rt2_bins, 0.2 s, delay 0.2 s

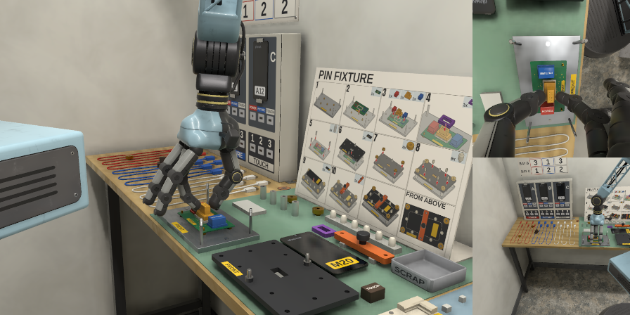R 570 18 59, -8 5 -100, -83 56 10, 16, tips 0 -21 175, 30 97 175, 0 18 178, -30 102 173. Base. Camera -135 -482 350, 83 50 -23, 52 -85 0

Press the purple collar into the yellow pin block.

0 136 111 135 128 125 95 209 128 129 129 128 132 126 128 128 128 128 131 126 128 128 128
